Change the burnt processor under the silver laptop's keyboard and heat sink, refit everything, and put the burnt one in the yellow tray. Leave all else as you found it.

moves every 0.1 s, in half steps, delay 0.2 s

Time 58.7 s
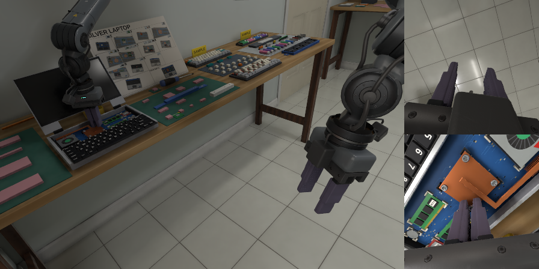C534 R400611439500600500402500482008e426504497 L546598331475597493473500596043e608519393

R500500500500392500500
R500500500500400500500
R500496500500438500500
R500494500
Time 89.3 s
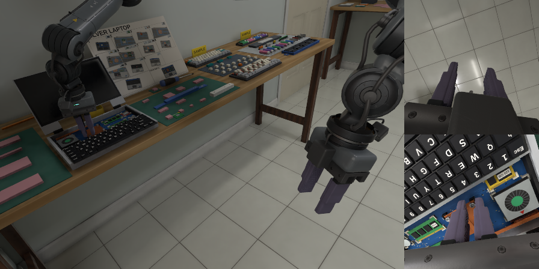C534 R400609422500600500404500472014e441509477 L546598331475597493473500596043e608519393

R500500502500608500500e511510493
R502500500500606500500e496498503
R496500501500606500500e496496501
R500500498500608500500e500500498
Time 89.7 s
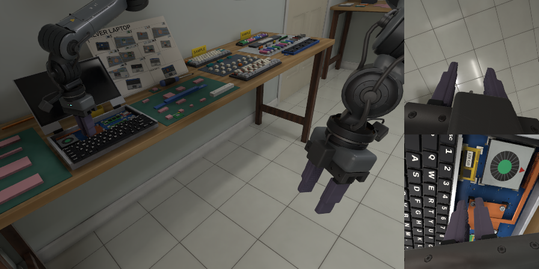C534 R400609422500600500414500551014e445513475 L547598331475597493473500596043e608519393

R502500498500608500500e500502498
R500500500500608500500e500502498
R500498500500608500500e502500498
R500500500500608500500e498498500
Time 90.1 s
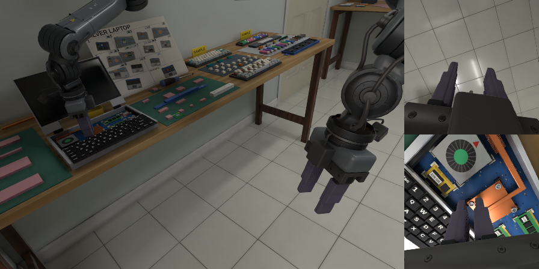C534 R400609422500600500480500598014e445513475 L546598331475597493473500596043e608519393

R500500500500608500500e498500502
R500500502500606500500e498502500
R500500502500606500500e500502498
R500500500500608500500e500500498
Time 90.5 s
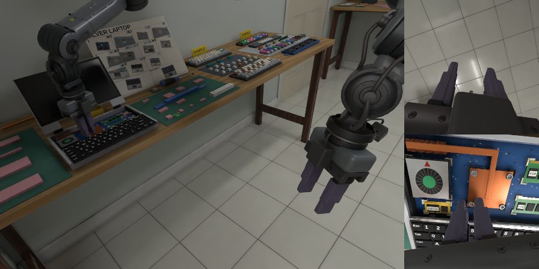C534 R400609422500600500559500581014e445513475 L546598331475597493473500596043e608519393

R500500498500608500500e502498498
R500500500500608500500e498498500
R500500500500608498500e498498502
R500500500500608498500e500498500
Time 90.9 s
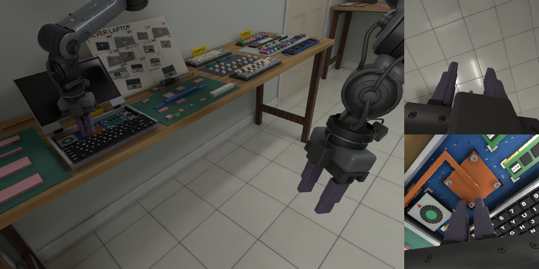C534 R400609422500600500599500512014e445513475 L546598331475597493473500596043e608519393

R500498500500606500500e500500498
R500500500500600500500e500500500
R500502502500590500500e500500502
R500500500500560500500
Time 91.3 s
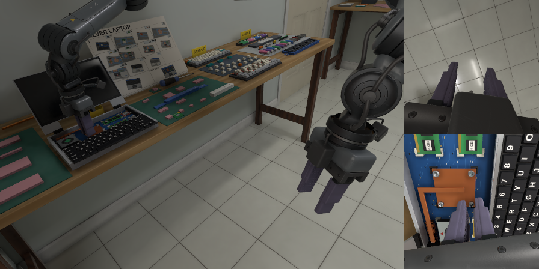C534 R400609422500600500576500435014e445513475 L546598331475597493473500596043e608519393

R500500500500530500500e502502496
hold
R500500500500502500500
hold
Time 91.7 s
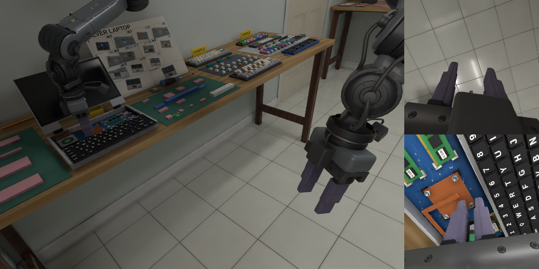C534 R400609422500600500546500411014e446513474 L546598331475597493473500596043e608519393

R500500500
hold
hold
R500508502
R500516500500500500486
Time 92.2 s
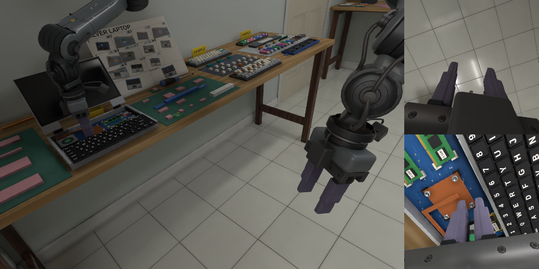C534 R400609422500600500546500411014e446513475 L546598331475597493473500596043e608519393

R500512500
hold
hold
hold
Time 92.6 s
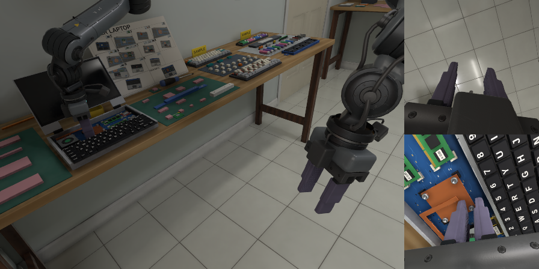C534 R400611422500600500546500411014e448515473 L547598331475597493473500596043e608519393

hold
R498500500500492500500
R498500500500454500500e491494507
R498500500500412502500e491496505
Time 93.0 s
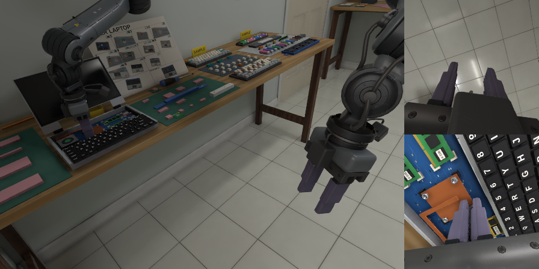C534 R400611422500600500547500412007e447515474 L546598331475597493473500596043e608519393

R498500500500396502500e500500500
R498500500500392500500e500500500
R500500500500392500500e498500500
R500500500500392500500e500500500
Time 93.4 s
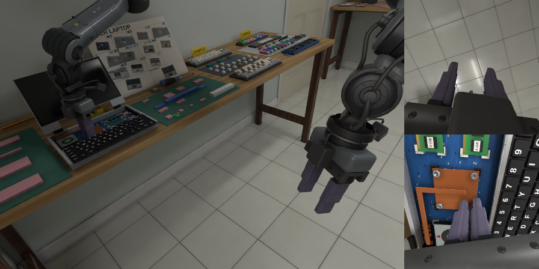C534 R400611422500600500591500458007e446514474 L546598331475597493473500596043e608519393

R500500498500392500500e496496503
R500500498500392500500
R500500498500390500500
R502500498500392500500
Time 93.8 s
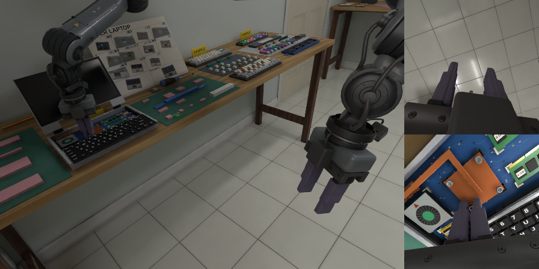C534 R400611422500600500592500539007e446514475 L546598331475597493473500596043e608519393

R502500500500392500500
R502500500500392500500e491484507
R502500500500392498500e500496502
R502500500500392498500e502500500
